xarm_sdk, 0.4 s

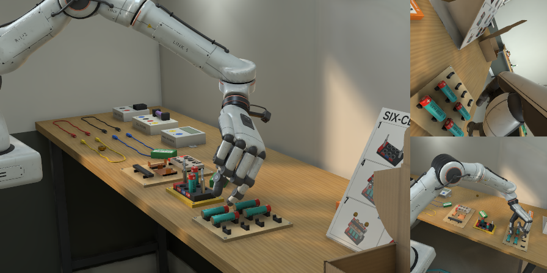R 464 -514 79, -50 6 -87, -10 -100 -1, 25, tips 21 34 177, 22 99 178, 9 62 105, -14 57 94, -30 55 84. Camera -331 -1728 567, 51 83 -24, 85 -53 -3
arm.set_servo_cartesian([464.4, -513.6, 79.5, -179.4, 30.1, -5.2])
arm.set_gripper_position(158)
arm.move_thumb(21.4, 34.0, 176.9)
arm.move_index(21.9, 99.4, 178.3)
arm.move_middle(8.8, 61.7, 105.2)
arm.move_ring(-14.2, 57.3, 93.6)
arm.move_little(-30.3, 55.3, 84.5)

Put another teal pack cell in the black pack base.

arm.set_servo_cartesian([463.4, -519.5, 69.3, -180.1, 30.8, -5.3])
arm.set_gripper_position(157)
arm.move_thumb(21.5, 34.0, 176.9)
arm.move_index(21.7, 99.0, 178.2)
arm.move_middle(9.1, 61.4, 105.3)
arm.move_ring(-14.2, 57.7, 92.9)
arm.move_little(-30.6, 55.5, 84.3)
